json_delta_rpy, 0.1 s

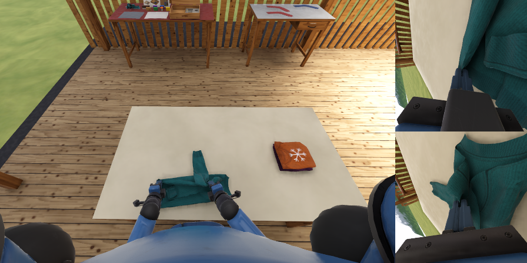R 356 -90 59, 68 21 -70, -67 -21 -71, 3. L 382 195 38, 75 3 -67, -67 -3 -75, 2. Base. Head -3 54. Camera 103 -4 910, 58 -3 -81, -5 -100 0

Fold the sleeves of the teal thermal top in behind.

{"right": {"position": {"x": -0.5, "y": 0.1, "z": -3.7}, "rotation": {"roll": 0.2, "pitch": -0.4, "yaw": 0.1}, "grip": 0.02}, "left": {"position": {"x": 2.2, "y": 0.3, "z": -2.4}, "rotation": {"roll": 0.2, "pitch": -0.4, "yaw": 0.0}, "grip": 0.01}}
